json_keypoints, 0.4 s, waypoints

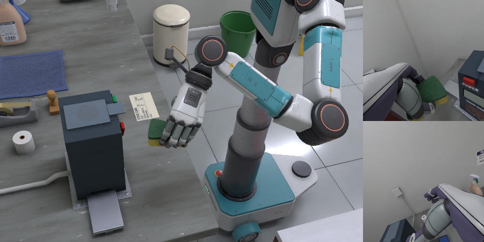R 510 -29 455, 39 81 -43, 91 -41 4, 93, tips 15 -10 122, 21 103 119, 4 105 123, -13 105 119, -28 101 98. L 497 395 250, 35 -5 -94, -41 -90 -11, 47, tips 17 -13 123, 21 -75 123, 4 -75 123, -13 -70 120, -28 -71 108. Camera 704 1041 1004, -24 -65 -72, -95 30 5
{"right": {"points": [464.0, -126.9, 506.7, 458.9, -6.0, 452.3, 561.9, -52.6, 456.8], "thumb": [14.8, -9.7, 122.0], "index": [21.3, 103.4, 119.1], "middle": [3.9, 105.1, 122.9], "ring": [-12.6, 105.4, 119.5], "little": [-28.4, 101.5, 98.4]}, "left": {"points": [455.4, 400.5, 362.7, 483.3, 364.5, 246.7, 511.0, 425.3, 253.9], "thumb": [17.0, -13.0, 122.6], "index": [21.0, -74.9, 123.2], "middle": [4.1, -75.5, 123.3], "ring": [-12.7, -69.9, 119.7], "little": [-27.9, -70.6, 107.8]}}

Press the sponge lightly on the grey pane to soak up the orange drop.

{"right": {"points": [464.2, -126.9, 506.8, 459.3, -6.0, 452.5, 562.2, -52.7, 457.0]}, "left": {"points": [422.7, 422.5, 270.8, 456.4, 395.8, 155.7, 473.7, 445.2, 161.4], "thumb": [15.3, -17.4, 121.7], "index": [21.0, -71.9, 122.4], "middle": [4.2, -74.9, 123.2], "ring": [-12.5, -67.4, 119.2], "little": [-27.6, -69.8, 107.8]}}
